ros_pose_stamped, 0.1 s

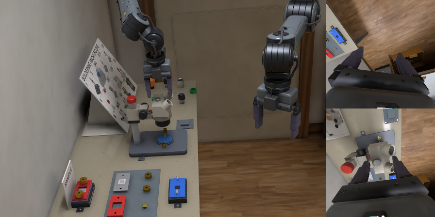R 338 -162 226, 1 0 -100, -57 82 0, 66. L 480 360 314, 0 0 -100, 0 100 0, 94. Base. Camera 1498 827 1027, -66 -56 -49, -60 79 -10
right_pose: {position: {x: 0.3382, y: -0.1622, z: 0.2261}, orientation: {x: -0.298, y: 0.955, z: -0.001, w: 0.003}}
right_gripper: {position: 0.0657}
left_pose: {position: {x: 0.4798, y: 0.3597, z: 0.3137}, orientation: {x: 0.000, y: 1.000, z: 0.000, w: 0.000}}
left_gripper: {position: 0.0940}
base: {forward: 0.0000, left: 0.0000, turn_left: 0.000}

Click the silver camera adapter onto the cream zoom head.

right_pose: {position: {x: 0.3080, y: -0.1780, z: 0.2491}, orientation: {x: -0.315, y: 0.949, z: -0.004, w: 0.000}}
left_pose: {position: {x: 0.4791, y: 0.3596, z: 0.3133}, orientation: {x: 0.000, y: 1.000, z: 0.000, w: 0.000}}
base: {forward: -0.0001, left: -0.0002, turn_left: 0.001}
